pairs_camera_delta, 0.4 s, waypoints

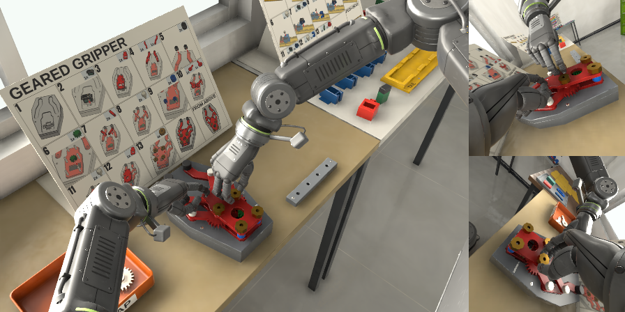R 1 69 800, 0 68 74, -76 48 -44, 12, tips 13 28 103, 20 55 105, 5 52 105, -8 34 51, -18 33 46. L -85 110 791, 32 59 74, -40 79 -46, 0, tips 28 -65 79, 25 -93 101, 5 -34 54, -8 -31 49, -19 -31 46. Base. Camera 701, 1 -69 -72

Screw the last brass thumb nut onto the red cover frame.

R: position x=+1 y=+2 z=+0 rotation rx=-1.4 ry=+18.8 rz=+20.5 grip=-12 thumb thumb_x=+0 thumb_y=+5 thumb_z=-1 index index_x=+0 index_y=-3 index_z=-1 middle middle_x=+0 middle_y=-1 middle_z=+0 ring ring_x=+0 ring_y=+0 ring_z=-2 little little_x=+0 little_y=+1 little_z=-2 | L: position x=+0 y=+2 z=+3 rotation rx=-0.7 ry=-0.3 rz=+0.4 thumb thumb_x=+0 thumb_y=-1 thumb_z=+1 index index_x=-1 index_y=+1 index_z=+0 middle middle_x=+0 middle_y=+0 middle_z=+0 ring ring_x=+0 ring_y=+0 ring_z=+0 little little_x=+0 little_y=+0 little_z=+0 | base forward=+0 left=+0 turn_left=+0.0
